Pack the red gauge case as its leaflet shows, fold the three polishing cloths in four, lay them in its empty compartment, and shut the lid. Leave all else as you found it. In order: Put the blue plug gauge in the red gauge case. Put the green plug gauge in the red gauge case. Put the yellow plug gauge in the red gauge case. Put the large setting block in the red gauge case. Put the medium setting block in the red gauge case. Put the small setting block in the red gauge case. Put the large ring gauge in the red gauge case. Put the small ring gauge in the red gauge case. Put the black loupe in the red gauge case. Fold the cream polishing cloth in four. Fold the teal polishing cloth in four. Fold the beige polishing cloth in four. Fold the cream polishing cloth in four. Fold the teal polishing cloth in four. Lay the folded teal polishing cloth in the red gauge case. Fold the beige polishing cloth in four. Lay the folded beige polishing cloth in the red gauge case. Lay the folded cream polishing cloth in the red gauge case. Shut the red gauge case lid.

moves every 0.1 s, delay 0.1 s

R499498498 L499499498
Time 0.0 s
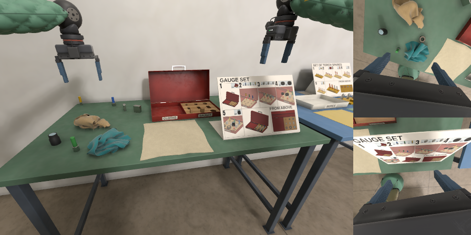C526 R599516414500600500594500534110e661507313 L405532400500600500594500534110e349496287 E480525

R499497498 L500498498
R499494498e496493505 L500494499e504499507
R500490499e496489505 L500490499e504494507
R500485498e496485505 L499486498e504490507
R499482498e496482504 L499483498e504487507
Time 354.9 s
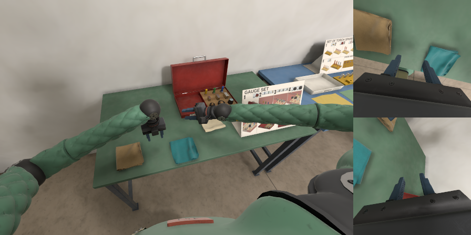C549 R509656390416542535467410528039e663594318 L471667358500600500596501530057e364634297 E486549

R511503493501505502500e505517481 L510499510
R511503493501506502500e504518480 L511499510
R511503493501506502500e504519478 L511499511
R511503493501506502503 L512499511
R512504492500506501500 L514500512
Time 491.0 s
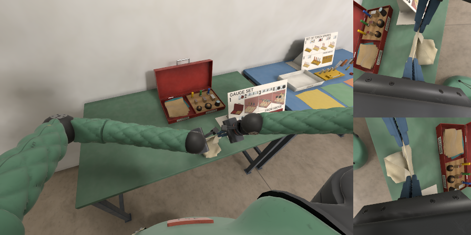C549 R553662364462588530470458586003e678561302 L532662356536578551531541414003e387609330 E486549

R491482511490500496500 L492482511490500497500
R494486507492500497500 L494486508493500497500
R496489504494500498500 L496490504495500498500
L498494501
hold
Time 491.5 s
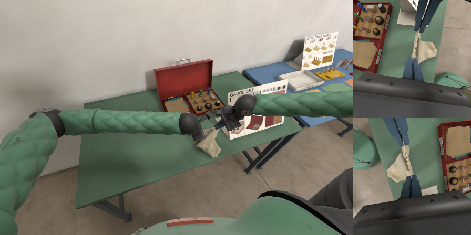C549 R550656367467593518468471590003e676560308 L530656360539583541532529410003e383603330 E486549

hold
R499498499 L499499499
hold
hold
L499499499
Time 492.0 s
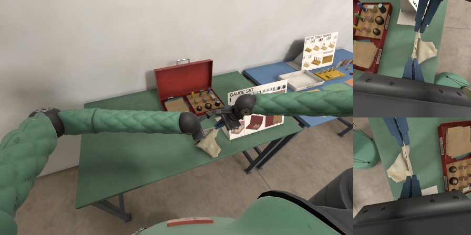C549 R550656368466592518469471590003e675560308 L529656361539582541532530410003e382603330 E486549

L499500499
hold
hold
hold
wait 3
R497495499499501500500 L497494500498501499500
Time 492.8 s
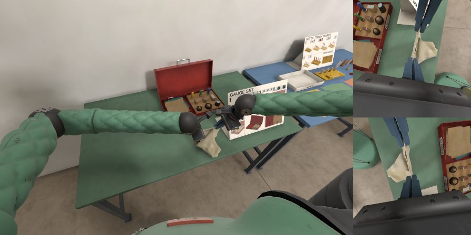C549 R550656368466592518469471590003e675560308 L529656361539582541532530410003e382604330 E486549

R494491500498502499500e496495511 L494490502497502499500
R491484502496503498500e492495516 L490484504496504499500
R487479503494505498500 L487478506494505499500
R484474503492506498500 L484472508492507498500
R481471504492507499500 L482469509491508498500
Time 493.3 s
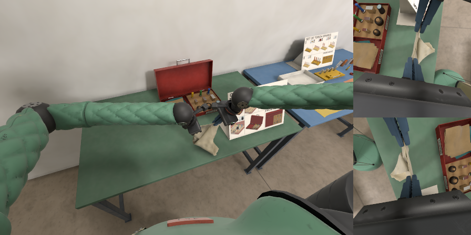C549 R545647369470594513475479595003e672558315 L524647364544585530525520405003e375594330 E486549

R480471502492509500500 L479469509492509499500e482468501
R478473500493510502500 L479470508493511500500e483469500
R477478498495511504500 L479474506495512501500e486474499
R476480497496513506500 L478475506496513501500
R476482496497513507500 L476477506496513502500
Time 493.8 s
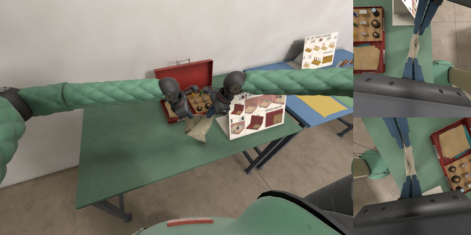C549 R534635370467594508495490599003e667556322 L513633369547587511505509401003e366578329 E486549

R475483496497513508500e492497512 L476477505497514503500
R474485496497513508500 L476479505497514503500
R475486497498513508500 L477480505497513503500
R475488497499512509500 L478482504498512503500
R476491497501510511500 L480485503499511504500
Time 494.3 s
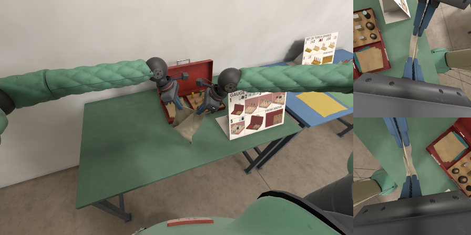C549 R521628369455589513519495598003e664556327 L501623372543590495481504402003e361570327 E486549

R477495497503509512500 L482487502500510504500
R477498498504509512500 L484488502501509505500
R477498498504509513500 L484490501501509505500
R477498498505508513500 L484491501501509505500
R477499498505508513500e494515507 L484490501501508505500
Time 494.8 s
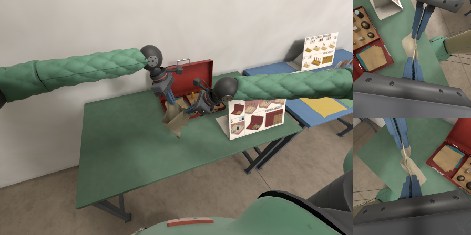C549 R508627369440575527536495593003e663562329 L492617374534593489464502407003e359564326 E486549

R477499498504508513500e492517508 L484490501501508504500e501489502
R478498498504508513500e490522507 L484491501501508504500
R478498498505508512500e491526507 L484490502502508505500
R478499499505507513500 L484491501502508505500
R477499499506506513500 L484491500501507505500
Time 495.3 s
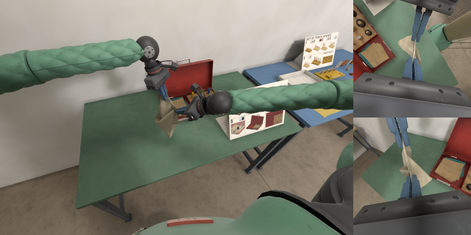C549 R497626368429557542550498587003e659574332 L484612375524596487450501413003e358557326 E486549

R477499500507505513500 L484491499502505505500
R478499501507503513500 L485492498502503505500
R478500501508502513500 L485493497502501504500
R477501501508501513500 L486493497503501504500
R478501502509500513500e486543494 L487493497503500504500
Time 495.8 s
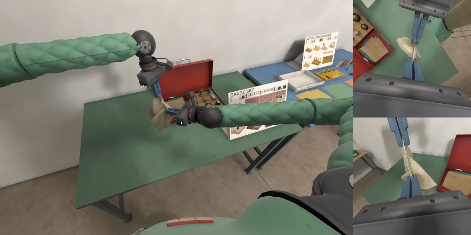C549 R485626369420532551554500584003e653595331 L477609375515598490446500416003e355552324 E486549

R480500503509500514500e486545490 L488493497503500505500
R482501504509501514500e485548486 L491495498503500505500
R484502504509501513500e484552481 L493496498503500505500
R486502505509500512500e483555475 L495497498503500504500
R488503505508500513500e480558470 L496497498503500504500
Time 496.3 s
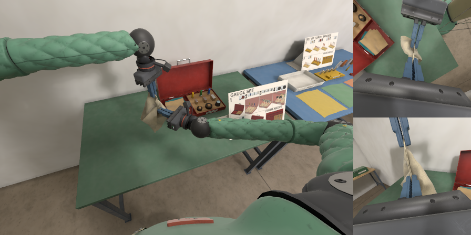C549 R476627372416502554554500584003e646620322 L472608375506600496446500416003e355547324 E486549

R490502505507501511500 L497497499503500504500
R491502504506501509500 L498497499502501503500
R493502502505501507500 L499497499501501502500
R495502501503501504500 L499497499501500501500
R497501501501500502500
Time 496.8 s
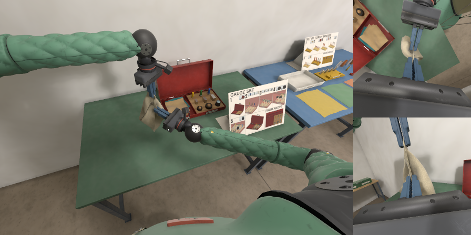C549 R472627374417483553554500584003e637642307 L472608375501600499446500416003e356545325 E486549

R499501501
hold
R499501499500501499500
hold
hold
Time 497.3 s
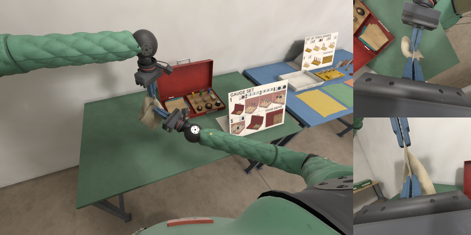C549 R472627375417482553554500584003e637644305 L472608375501600499446500416003e356545325 E486549

hold
hold
hold
hold
hold
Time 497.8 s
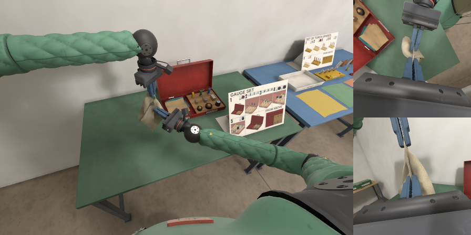C549 R472627375417482553554500584003e637644305 L472608375501600500446500416003e356545325 E486549

hold
hold
hold
hold
R499501500500500499515
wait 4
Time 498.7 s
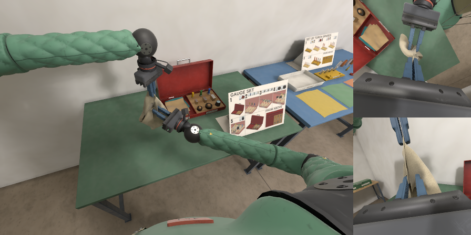C549 R472628375417482553554500584018e637644306 L472608375501600499446500416003e356545325 E486549

hold
L499499498
hold
hold
hold
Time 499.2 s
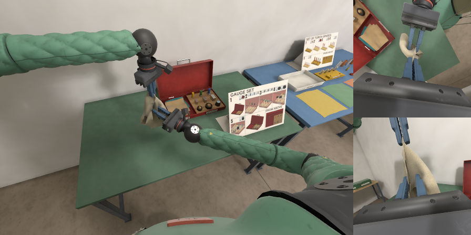C549 R472628375417483553554500584018e637644306 L472608375501600499446500416003e356545325 E486549

hold
hold
hold
hold
hold
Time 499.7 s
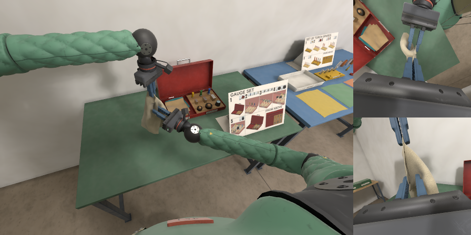C549 R472628375417483553554500584018e637644306 L472608375501600499446500416003e356545325 E486549

hold
hold
hold
hold
hold
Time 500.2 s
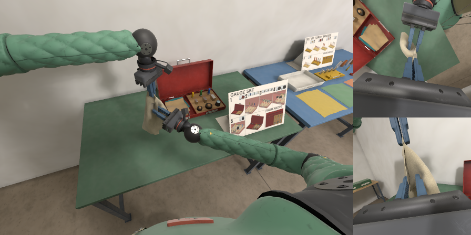C549 R472628375417483553554500584018e637644306 L472608375501600499446500416003e356545325 E486549

hold
hold
hold
hold
hold
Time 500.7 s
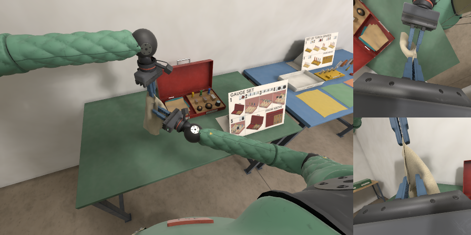C549 R472628375417483553554500584018e637644306 L472608375501600499446500416003e356545325 E486549

hold
hold
hold
hold
hold
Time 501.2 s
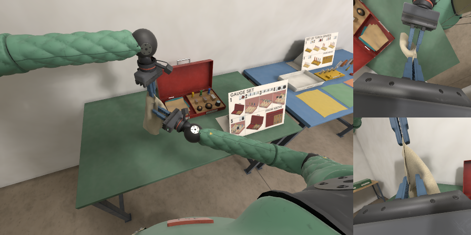C549 R472628375417483553554500584018e637644306 L472608375501600499446500416003e356545325 E486549

hold
hold
hold
hold
hold
hold
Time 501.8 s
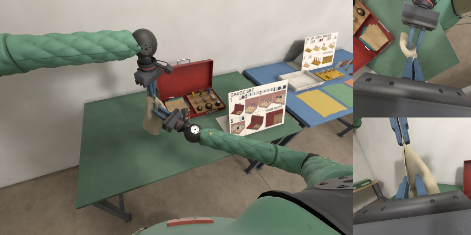C549 R472628375417483553554500584018e637644306 L472608375501600499446500416003e356545325 E486549

hold
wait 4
R499498498500500500497
R499497498
R499496498500500500496
R499496498
